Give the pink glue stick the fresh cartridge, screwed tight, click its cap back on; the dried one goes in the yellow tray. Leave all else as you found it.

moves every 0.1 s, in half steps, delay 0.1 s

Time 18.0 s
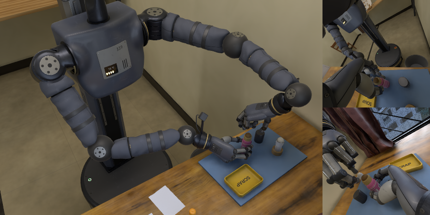C543 R566714428588530538540500408026t516525624i525566626m507566625r490543556l478541551e435703422 L569695432500600500589500455043t515482624i524424626m507424626r490459564l478461559e560645488

L486540488500516500500
L498534496r500501501
L502520499500502500500
hold
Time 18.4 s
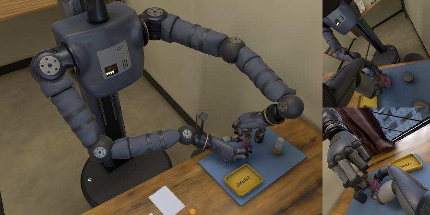C543 R566714428588530538540500408026t516525624i525566626m507566625r490543556l478541551e435703422 L567703429500600500584500446043t515482624i524424626m507424626r490460566l478461559e557648483

hold
hold
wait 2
L501498502
hold
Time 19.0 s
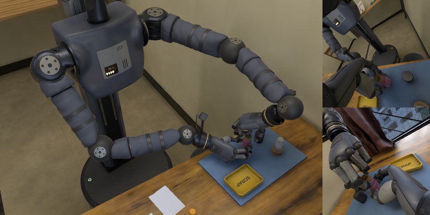C543 R566714428588530538540500408026t516525624i525566626m507566625r490543556l478541551e435703422 L567703429500600500584500446043t515482624i524424626m507424626r490460566l478461559e557648483

hold
hold
L499502498t500495500i500506500m500506500
L498502496500498500500
Li500506500m500506500
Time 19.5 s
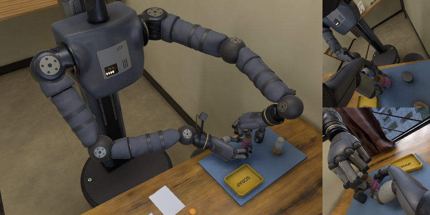C543 R566714428588530538540500408026t516525624i525566626m507566625r490543556l478541551e435703422 L567703429500600500584500446041t515482624i524425626m507425626r490460566l478461559e557648483

L502500499500498500500t500496500i500506500m500506500
L502500499500498500500t500496500i500506500m500506500
L500500500500496500500t500496500i500506500m500506500
Lt500496500i500506500m500506500
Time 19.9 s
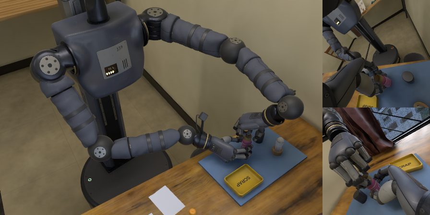C543 R566714428588530538540500408026t516525624i525566626m507566625r490543556l478541551e435703422 L567703429500600500585500448027t515476624i524434626m507434626r490460566l478461559e557648483

Lt500496500i500501499m500500499
L502502499500498500500t501500500i499502499m500502499
Lt501488497i498508498m499507497r500500499l501500499
L502500499500496500500t502476492i498515496m499514495r500500497l501500497
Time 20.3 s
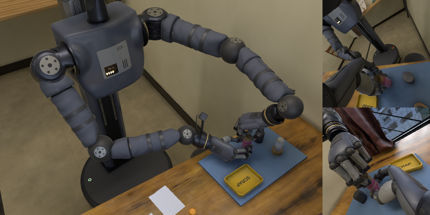C543 R566714428588530538540500408026t516525624i525566626m507566625r490543556l478541551e435703422 L566703429500600500586500449023t515473625i524436625m507435626r490460566l478461559e557648484

Lt503467487i497519493m499518492
Lr500500497
L499500498498498501500t504468487i497518493m499517492r500500497l501499497
hold
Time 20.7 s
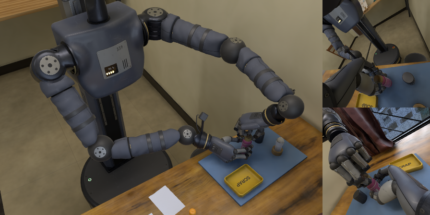C543 R566714428588530538540500408026t516525624i525566626m507566625r490543556l478541551e435703422 L567703429500600500587500451018t515471624i524438625m506438625r490460563l479461557e558648484

L502500499500496500500r500500497
L502500499500490500500r500499497l500500498
L500500500500484500500
L500500500500476500500r500499498l500500498
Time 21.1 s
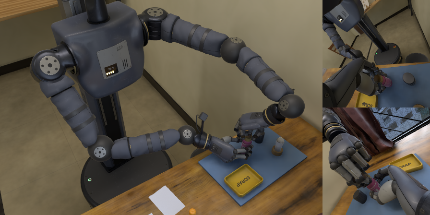C543 R566714428588530538540500408026t516525624i525566626m507566625r490543556l478541551e435703422 L566703429499600500589500454018t514471624i526439625m505438625r490460559l479460554e558649485

L502500499500468500500
Rt503535486 L500500500500460500500
L500500500500450500500t508468487r499499499l500499499e522500543
L502500499500438500500
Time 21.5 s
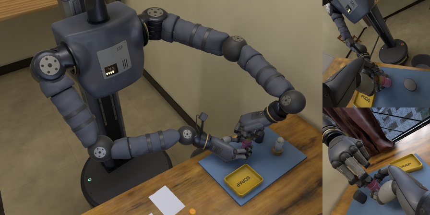C543 R566714428588530538540500408026t516525624i525566626m507566625r490543556l478541551e435703422 L566703429500600500597500475017t510471624i526440625m505438625r490459558l479460552e561650490

L502500499500424500500t512468487i495515494m500518492
L502500499500406500500r500499499l500499499
L502500499500392500500e526500610
L503500501500388500500i496518493r500499499
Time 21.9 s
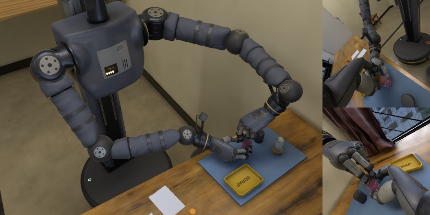C543 R566714428587530538540500408026t516525624i525566626m507566625r490543556l478541551e435703422 L566703429500600501595500531018t514471624i524439626m506438625r490458557l478459551e566651506

L501500502498392501500
L501500502498402501500
L501500502500414500500e502478558
L500500500500420500500
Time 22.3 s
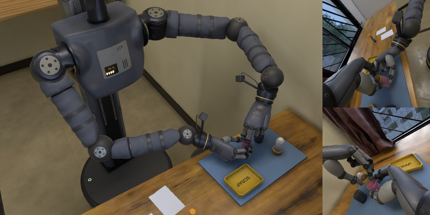C543 R566714428588530538540500408026t516525624i525566626m507566625r490543556l478541551e435703422 L567703429499600500545500589018t517472624i524438626m506439625r490457556l478458551e569649527

L498500501500424500500t503467486m499515493
L498500501500426500500
L500500500501424497500
L500500500501420497500
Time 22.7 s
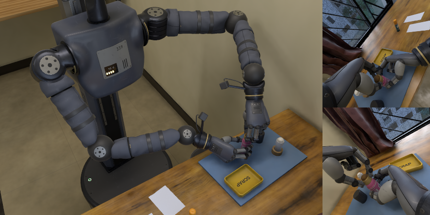C543 R566714428588530538540500408026t516525624i525566626m507566625r490543556l478541551e435703422 L566702429498600500489500599018t516471624i523438626m505439625r490457556l478458551e569646533

L499500498502416499500
L499500498502408499500
L502500499502396499500
L502500499504388498500e493512404
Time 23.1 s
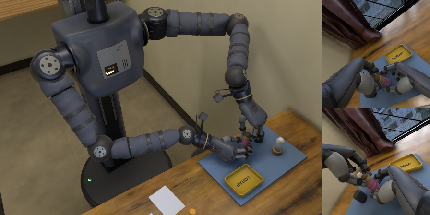C543 R566714428588530538540500408026t516525624i525566626m507566625r490543556l478541551e435703422 L566702429499600500433499574018t515471624i523438626m505439625r490457556l478458551e569647527

Ri496479492 L501500497504386498500
L499500498504384498500t503468487
L498502501504384500500e473492394
L498502501504394500500e474458407
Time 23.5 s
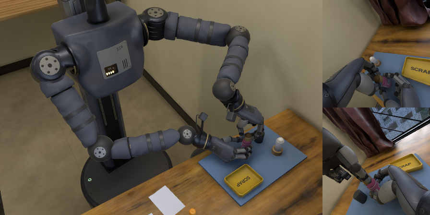C543 R566714428588530538540500408026t516525624i524566626m506566625r490543556l478541551e435703422 L567702429499600499400499499018t515471624i523438626m505439625r490457556l478458551e566651507

L499500498504414498500e476450427
Re500504500 L499500498504440498500e481462449
L500500500502470499500
hold
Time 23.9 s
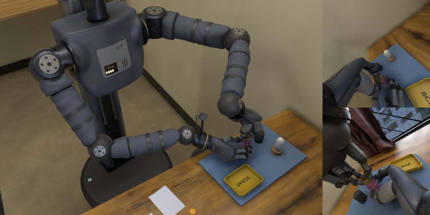C543 R566714428588530538540500408026t516525624i524566626m506566625r490543556l478541551e435703423 L566702429500600500420500440018t515471624i523438626m505439625r490457556l478458551e562643491

hold
L500500500501500502500
hold
Lt502468487
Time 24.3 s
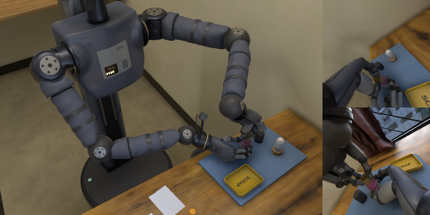C543 R566714428588530538540500408026t516525624i524566626m506566625r490543556l478541551e435703422 L566702429500600500423500437018t515471624i523438626m505439625r490457556l478458551e561642490

Lt501480493i498512496m501510496
L500500500500502500500t500496499i500502499m500502499e500490500
Re500498506 Lt500501500i500499500m500499500e499482498
L499500498500502500500t500502500i500497500m499497500
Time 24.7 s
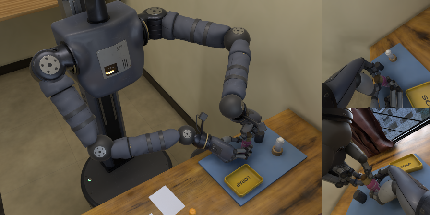C543 R566714428588530538540500408026t516525624i524566626m506566625r490543556l478541551e435703422 L567702429499600500422500437020t515473624i524437626m505438626r490457556l478458551e561642490

L500500500500502500500t500503500i499497500m500496500e502486499
Lt500505500i499494500m500494500r500501501l500501501e500486500
L502500499500514500500t500506500i500491499m501492500r500503503e502478504
L502500499500542500500t500504500i500494500m501494500r500502506l500501504
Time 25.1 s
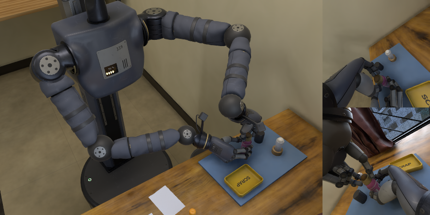C543 R566714428588530538540500408026t516525624i524566626m506566625r490543556l478541551e435703422 L566702429500600500421500439029t515476624i523432626m505432626r490458556l478459551e561638490

L502500499498570501500t500501500l501501503e518476542
L501502502498594501500i500501500m501499500r500500503l501501506
L501500502500610500500r500500502
L500500500500614500500r500500502l500501504
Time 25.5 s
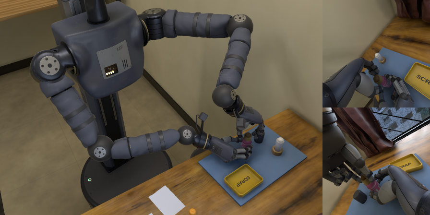C543 R566714428588530538540500408026t516525624i524566626m506566625r490543556l478541551e435704422 L567702429499600500400499492036t515479624i523428626m506428626r490460562l478460556e565634499

L500500500498614501500r500500502l500500502
L500500500498614501500r500500502e513500599
L503498501498608501500r500500502l501500501
L502498499498592501500r500500502
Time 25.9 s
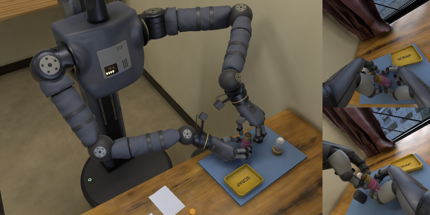C543 R566714428588530538540500408026t516525624i524566626m506566625r490543556l478541551e435703422 L566702429499600501429499570035t515478624i523428625m506428626r490460564l478461559e569633520

L502500499498580501500
L502502499498574501500e498494522
L504500500498568501500
L504498498498564501500
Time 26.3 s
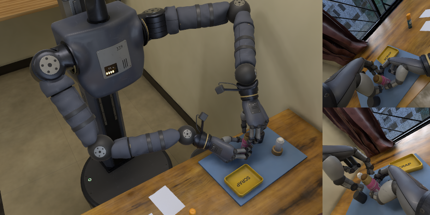C543 R566714428588530538540500408026t516525624i524566626m506566625r490543556l478541551e435703423 L566702429499600501480499598035t515478624i523428625m506428626r490460566l479461560e569633530

L502500499500564500500
L502502499500566500500e501516482
L502502499500570500500
Rm499483493 L499500498498574501500
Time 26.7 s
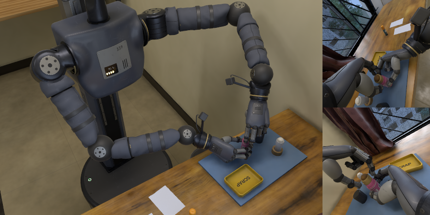C543 R566714428588530538540500408026t516525624i524566626m506566625r490543556l478541551e435704422 L567702429499600501528499596035t515478624i523428625m506428626r490460566l479461560e569635528

L499500498500584500500
L500502500500600500500e494522418
L499502498500612500500
L499500498498616501500
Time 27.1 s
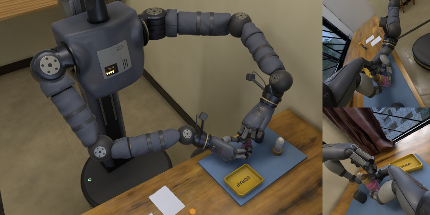C543 R566714428588530538540500408026t516525624i524566626m506566625r490543556l478541551e435703422 L567702429499600500582500557035t515478624i523428625m506428626r490460566l479461560e569641517

L500502500500616500500e467506377
L500502500499616498500
L501498497499604498500
L502498499501582497500
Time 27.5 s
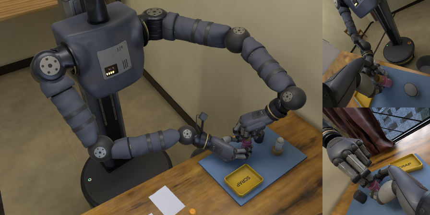C543 R566714428588530538540500408026t516525624i524566626m506566625r490543556l478541551e435704422 L566702429499600499597501476035t515478624i523428625m506428626r490460566l479461560e562643493

L503500501503554497500
hold
L502500499502506499500
hold
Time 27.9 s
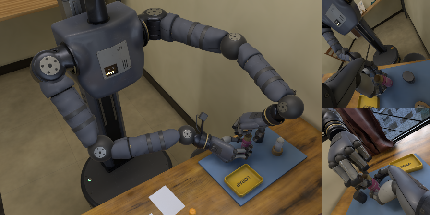C543 R566714428588530538540500408026t516525624i524566626m506566625r490543556l478541551e435704422 L566702429499600500584501446035t515478624i523428625m506428626r490460566l479461560e557643483

hold
L501502502499498498500t500495500i500505500m500506500
hold
L503500501500498500500i500505500m500506500
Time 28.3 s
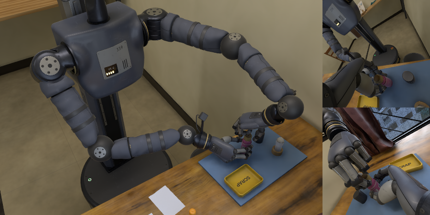C543 R566714428588530538540500408026t516525624i524566626m506566625r490543556l478541551e435704422 L566702429499600500584500446031t515476624i523431625m506430626r490460566l479461560e557643483

L502500499502498499500t500496500i500505500m500506500
L499502498502496499500t500496500i500505500m500506500e498492496
Li500505500m500501499e499494503
L502500499498498501500t501496499i500502499m500503498
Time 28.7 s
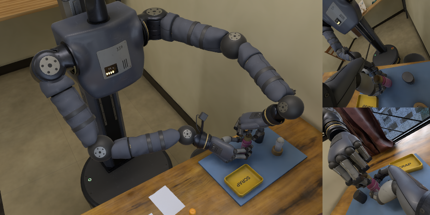C543 R566714428588530538540500408026t516525624i524566626m506566625r490543556l478541551e435704422 L566702429500600501586501448022t515473625i523436626m506436626r490460566l479461560e557642483

Lt501486496i499506498m500508497r500500498l500500498
L502500499500498500500t502478492i499510496m500512495r500500497l500500497
L500500500500492500500t502483495i499509497m500510496l501500497
L500500500500466500500t502483495m499511496r500500497l501500497
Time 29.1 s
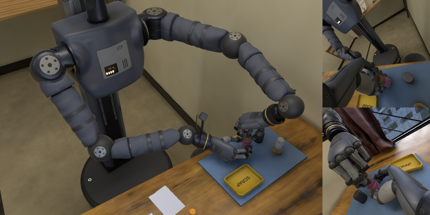C543 R566714428588530538540500408026t516525624i524566626m506566625r490543556l478541551e435703422 L567702429500600501586501450019t515471624i524437625m507436625r490460564l479461558e557642483

L500500500500438500500r500500497
L503500501500412500500l500500498e538496575
L503500501500394500500t502480494i498510497m500511496r500500497l500500498
L501500502500386500500t503478493i498511497m500512495l500500498
